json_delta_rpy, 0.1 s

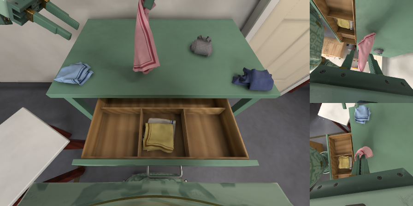R 575 16 1060, -4 46 -89, 100 8 0, 2. L 553 236 1006, -6 -74 -67, 100 -8 0, 42. Base. Head 0 60. Camera 212 0 1186, 50 0 -87, 0 -100 0

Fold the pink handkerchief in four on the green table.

{"right": {"grip": 0.00}}
